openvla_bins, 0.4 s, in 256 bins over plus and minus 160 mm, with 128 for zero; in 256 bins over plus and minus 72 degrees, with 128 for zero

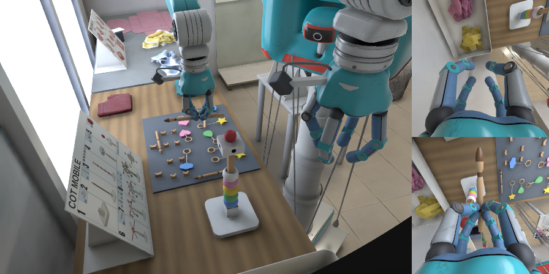R -17 -56 737, 5 78 63, 67 -49 55, 8, tips 0 -11 122, 11 0 122, 0 11 122, -11 0 122. L 180 14 411, 6 78 62, -73 -39 56, 30, tips 0 22 123, 22 0 123, 0 -22 123, -22 0 123. Base. Camera 771, -6 -78 -62

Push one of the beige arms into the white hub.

115 178 114 127 115 118 0 128 128 128 128 128 128 128 128 128 129 128 127 128 128 128 128 128 128 61 128 128 128 128 128 128 128 128 128 128 128 128 128 128 128
